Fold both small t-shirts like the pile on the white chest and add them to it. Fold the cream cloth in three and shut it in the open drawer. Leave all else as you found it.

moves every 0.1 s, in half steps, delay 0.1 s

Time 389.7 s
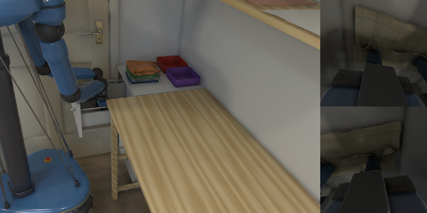C531 R430775654500600501534501406002e404693581 L417776688500600500534500406002e348695653

R501506492497500501514 L499502502500500500514
R500504494 L499498502
R500500494 L497492501
R500496496 L500492500
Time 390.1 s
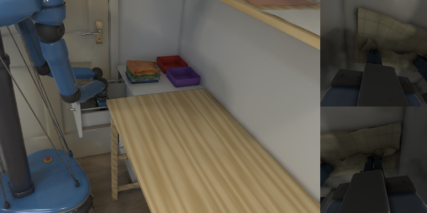C531 R430775653500600501534501406015e404693581 L417775688501600500534499406003e348695653

R501494498 L500492500502500501508
L500494500
R500496500500500500507 L500496500500500500504
R500488500 L502488501
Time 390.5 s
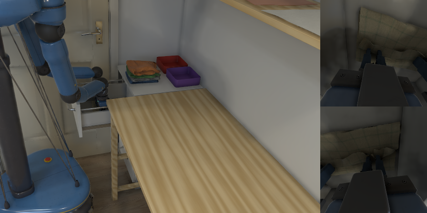C531 R430774653500600500534500406022e403693580 L417774688500600500534500406022e348695653

R500480500500500500508 L502480501500500500508
R506474502 L504474501
R509472504498500499512 L509472504500500500512
R519478507 L521480508
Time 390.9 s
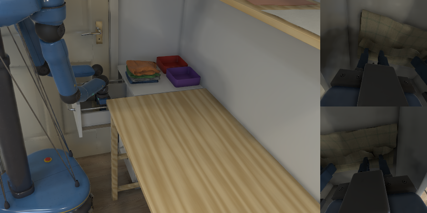C531 R431769653500600500534500406037e403694579 L418769688500600500534500406037e347695653

R528488511500500500512 L528490511500500500512
R534496513 L534496513
R537500514500500500512 L537498514500500500512
R537500514 L536498513
